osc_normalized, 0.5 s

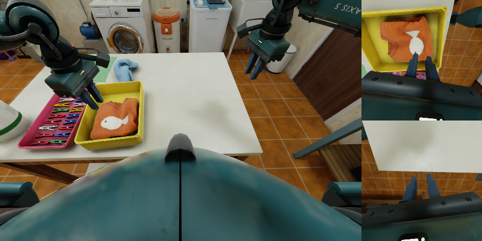R 504 -246 1065, 0 1 -100, 96 28 0, 24. L 382 256 1050, -1 -1 -100, -99 16 1, 19. Base. Head 0 55. Camera 101 0 1354, 57 0 -82, 0 -100 0

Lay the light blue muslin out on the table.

[0.000, 0.000, 0.000, 0.000, 0.000, 0.000, 0.57, 0.125, 0.020, 0.029, -0.001, 0.000, -0.156, 0.41, 0.000, 0.000, 0.000, 0.000, 0.000]
